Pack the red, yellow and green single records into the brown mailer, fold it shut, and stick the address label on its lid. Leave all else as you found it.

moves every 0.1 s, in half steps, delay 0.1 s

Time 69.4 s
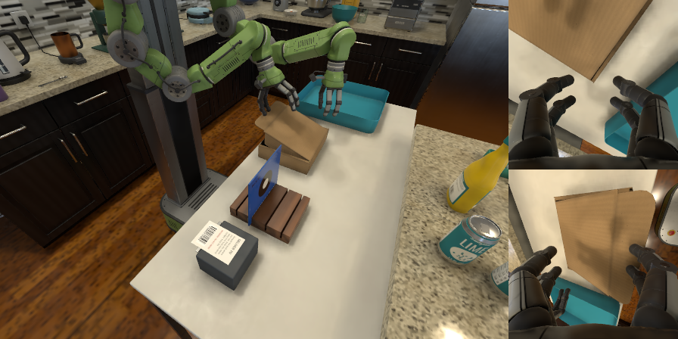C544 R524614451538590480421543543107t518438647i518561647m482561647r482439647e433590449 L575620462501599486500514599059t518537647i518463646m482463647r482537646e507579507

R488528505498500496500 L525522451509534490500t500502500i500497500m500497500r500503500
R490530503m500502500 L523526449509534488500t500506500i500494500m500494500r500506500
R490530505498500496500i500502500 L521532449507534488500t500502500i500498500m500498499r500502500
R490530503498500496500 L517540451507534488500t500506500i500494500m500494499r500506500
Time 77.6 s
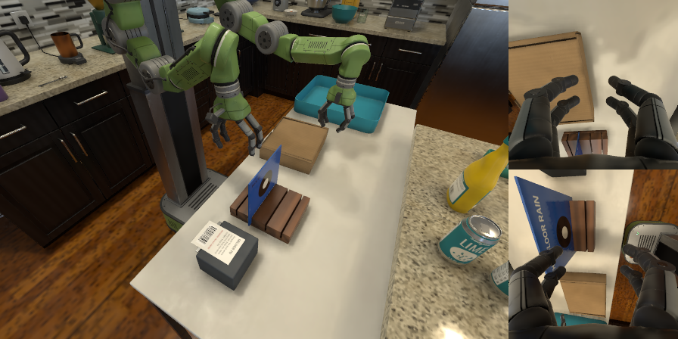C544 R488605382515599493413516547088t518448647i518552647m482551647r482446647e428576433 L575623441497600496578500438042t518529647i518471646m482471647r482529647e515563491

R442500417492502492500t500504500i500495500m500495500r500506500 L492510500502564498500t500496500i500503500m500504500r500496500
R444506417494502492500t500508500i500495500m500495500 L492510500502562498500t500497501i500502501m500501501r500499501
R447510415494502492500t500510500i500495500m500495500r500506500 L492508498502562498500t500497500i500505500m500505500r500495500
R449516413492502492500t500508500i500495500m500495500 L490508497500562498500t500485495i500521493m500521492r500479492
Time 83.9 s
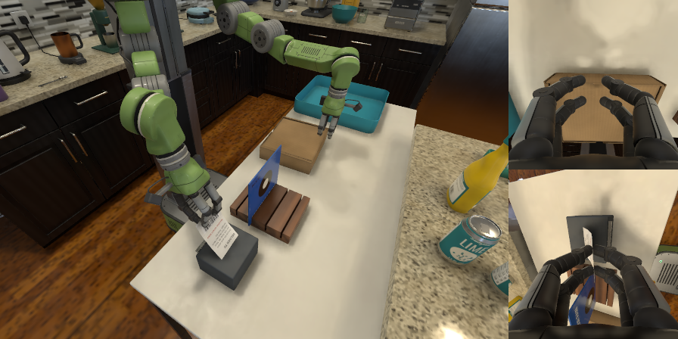C544 R474613331531593482419536547000t518493646i518505646m482507646r482494646e428579410 L570630439500600500456501410023t518519646i518481646m482481646r482519646e511562489

R566424534495498490500
R577444548495498488500
R578464566495498488500
R576476578495498490500
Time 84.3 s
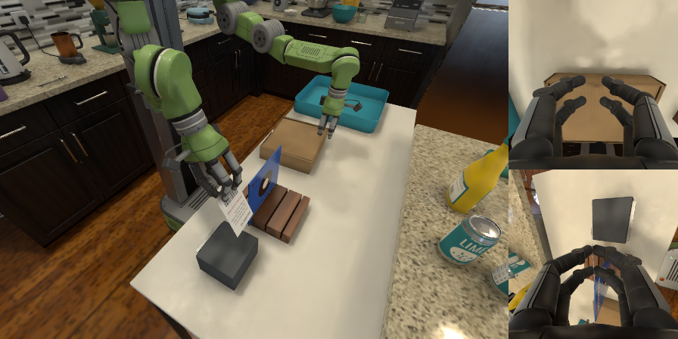C544 R488597337537590479421543544000t518493646i518505646m482507646r482494646e432576410 L570630439500600501456501410023t518519646i518481646m482481646r482519646e511562489

R569488588496500492500
R565494592496500492500
R561500595496498492500
R559504597496498494500
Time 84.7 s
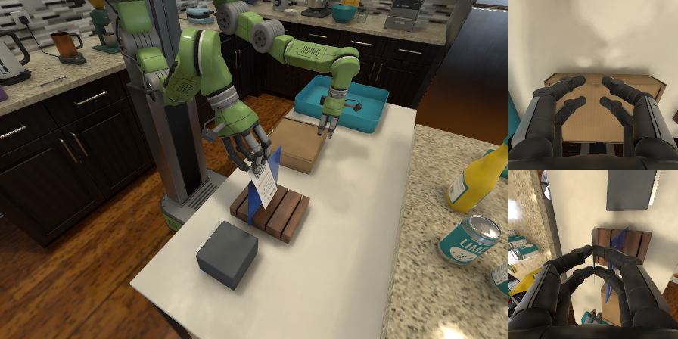C544 R503594354543587476424549542000t518493646i518505646m482507646r482494646e434580420 L570630439500600500456501410023t518519646i518481646m482481646r482519646e511562489

R557506597496498494500
R553508597496498492500
R549512599497498490500
R547516601497498490500
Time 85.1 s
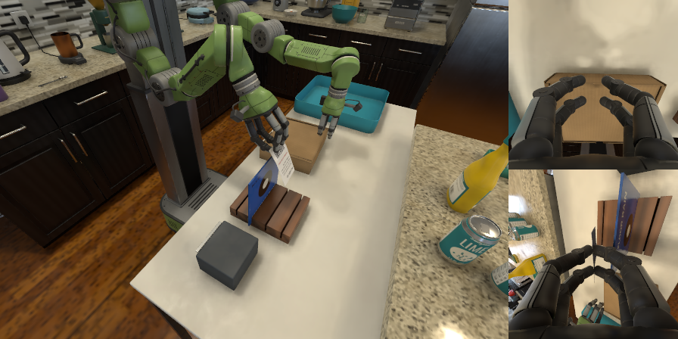C544 R516595374547584473426554540000t518493646i518505646m482507646r482494646e434584430 L570630439500600500456501410023t518519646i518481646m482481646r482519646e511562489

R542520602497498488500
R538526602495498486500
R532532602493498486500
R528534602493498486500
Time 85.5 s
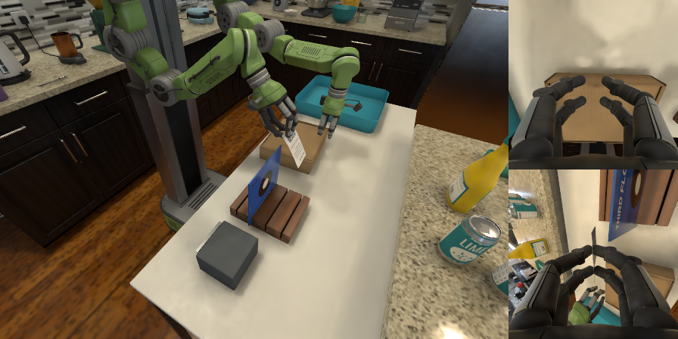C544 R526600396554579471430562537000t518493646i518505646m482507646r482494646e429589438 L570630439500600500456501410023t518519646i518481646m482481646r482519646e511562489

R524538603493498484500 L498498502
R524542603493496484500
R523544601493496484500
R521544601493498484500
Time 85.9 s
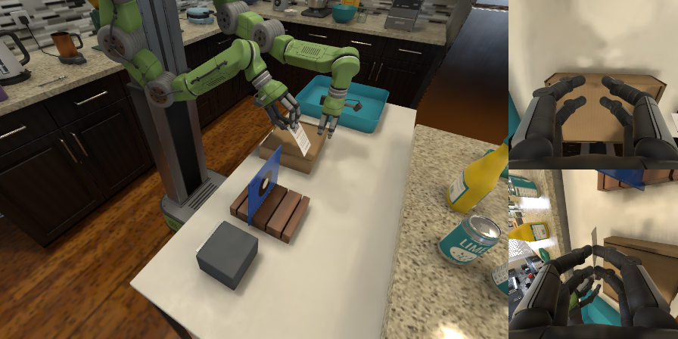C544 R532608417563571467437571532000t518493646i518505646m482507646r482494646e422593444 L570630439500600500456501410023t518519646i518481646m482481646r482519646e511562489

R519544599493498484500
R519542595495496484500
R514534577497496488500
R509522553496498492500
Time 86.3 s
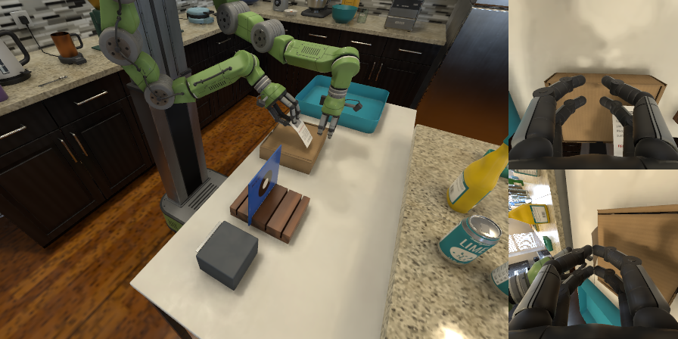C544 R537617438571561464445579527000t518493646i518505646m482507646r482494646e419596445 L570630439500600500456501410023t518519646i518481646m482481646r482519646e511562489

R505510526
R500504508500500498500
hold
hold
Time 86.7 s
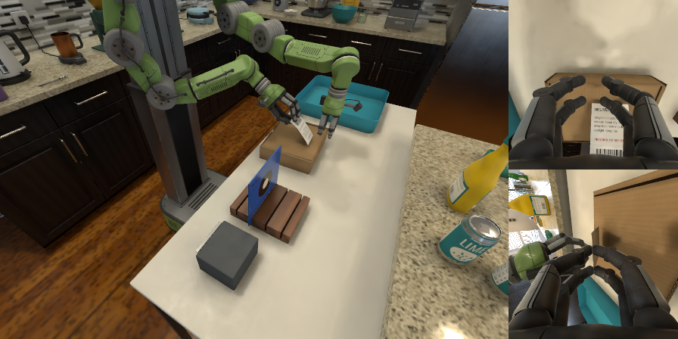C544 R538620445573558464448582525000t518493646i518505646m482507646r482494646e419597446 L570630439500600500456500410023t518519646i518481646m482481646r482519646e511562489

hold
hold
R498498500
R496498498r500506497
hold
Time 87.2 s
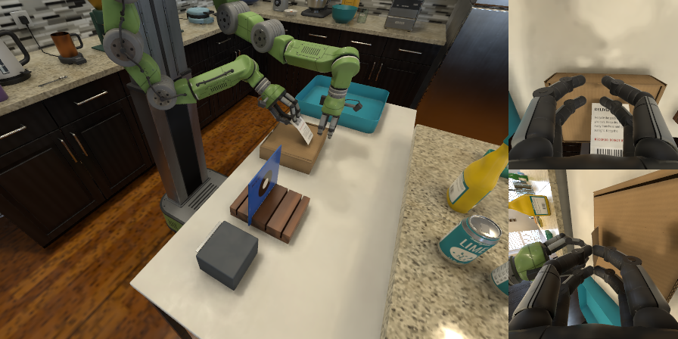C544 R538620445573558464448582525000t518493646i518505646m482507646r482494646e419597446 L570630439500600500456501410023t518519646i518481646m482481646r482519646e511562489

hold
hold
R496506500 L488500501
R494514500 L474500503
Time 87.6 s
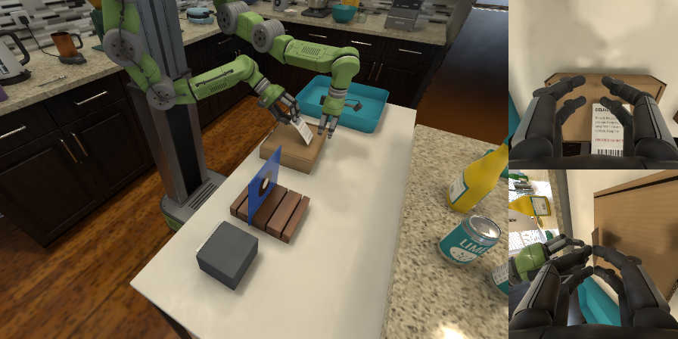C544 R538620445573558464448582525000t518493646i518505646m482507646r482494646e419597446 L570630439500600500456501410023t518519646i518481646m482481646r482519646e511562489

R486524503 L454502501
R479530509502500502500 L440504501
R475534511504500508500 L434506502
R479536509507500512500 L434508502
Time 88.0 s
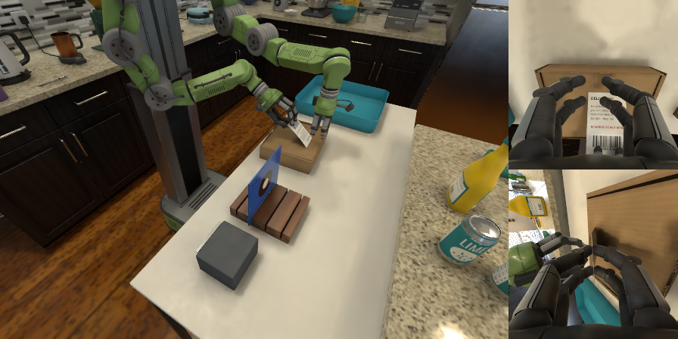C544 R536625445573558464448581526000t518493646i518505646m482507646r482494646e417597445 L562631439501600500456500410023t518519646i518481646m482481646r482519646e505566492

R486540507509500517500 L442514503500500502500
R492540506509500519500 L452520503
R498530502507500514500 L466524504
R498520500 L476528505
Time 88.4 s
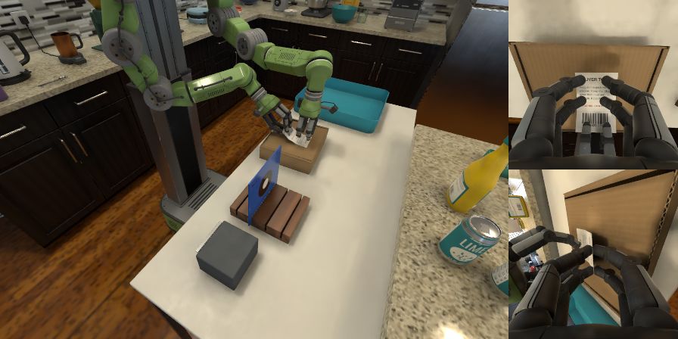C544 R532633447566568467439574530000t518493646i518505646m482507646r482494646e417597445 L550633440500600500456500410023t518519646i518481646m482481646r482519646e496571496

R498508502 L486530505
R498502502 L492526504
L496524502
L498526502
